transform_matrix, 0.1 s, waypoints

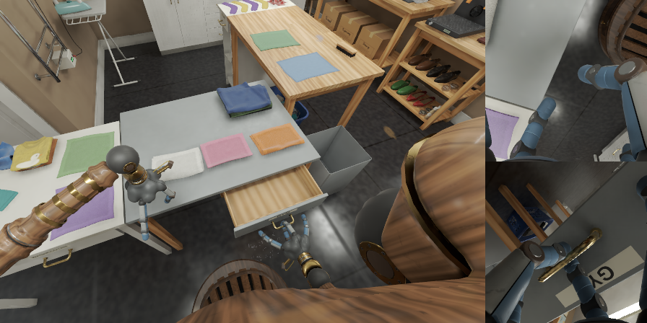R 304 -308 688, 91 0 -42, 42 0 91, 0, tips 0 -5 177, 115 0 177, -6 5 176, -115 0 177. L 515 186 926, 0 1 -100, -34 -94 -1, 50, tips 0 35 179, 143 0 160, 0 -35 179, -146 0 157. Base. Head -20 56. Camera 101 -24 1674, 52 -19 -83, -34 -94 0
right matrix: -0.002 0.424 0.905 0.304 1.000 0.001 0.002 -0.308 -0.001 0.905 -0.424 0.688; gripper: 0.000; thumb: 0.000 -0.005 0.177; index: 0.115 0.000 0.177; middle: -0.006 0.005 0.176; ring: -0.115 0.000 0.177
left matrix: 0.939 -0.345 -0.004 0.515 -0.345 -0.939 0.012 0.186 -0.008 -0.010 -1.000 0.926; gripper: 0.050; thumb: 0.000 0.035 0.179; index: 0.143 0.000 0.160; middle: 0.000 -0.035 0.179; ring: -0.146 0.000 0.157
base: 0.000 0.000 0.000
head: -0.348 0.977

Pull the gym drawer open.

right matrix: -0.001 0.435 0.900 0.292 1.000 0.001 0.000 -0.309 -0.001 0.900 -0.435 0.689; thumb: 0.000 0.023 0.156; index: 0.116 0.000 0.177; middle: 0.000 -0.034 0.141; ring: -0.116 0.000 0.177
left matrix: 0.940 -0.341 -0.005 0.514 -0.341 -0.940 0.012 0.187 -0.008 -0.009 -1.000 0.926; gripper: 0.051; index: 0.147 0.000 0.156; ring: -0.146 0.000 0.158
head: -0.346 0.977
